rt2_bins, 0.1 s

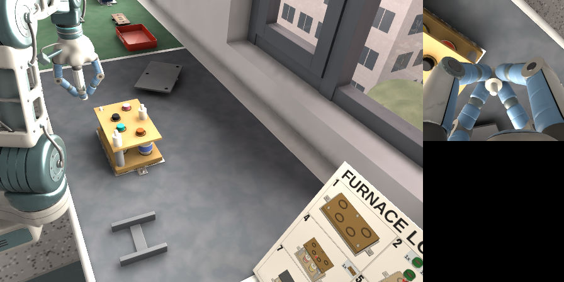R 344 194 145, -1 0 -100, 15 99 0, 16, tips 0 -17 157, 17 0 157, 0 19 157, -18 0 157. Base. Camera 245 -673 667, 40 65 -64, 88 -48 6

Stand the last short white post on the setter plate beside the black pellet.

0 135 122 126 128 128 128 252 128 128 128 128 128 128 128 128 128 128 128 128 128 128 128
